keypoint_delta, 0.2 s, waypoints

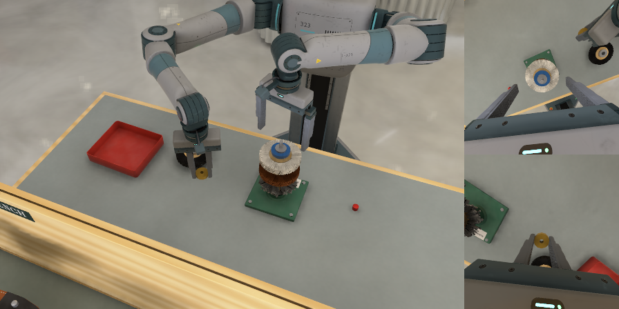R -121 981 819, 1 100 1, -100 1 -5, 36. L 111 811 806, 1 100 0, -79 0 62, 128. Base. Camera 1082, -2 74 67, 100 3 0

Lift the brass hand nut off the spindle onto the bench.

R490554501489501498509500501 L496543501499499499499501499 B500500500
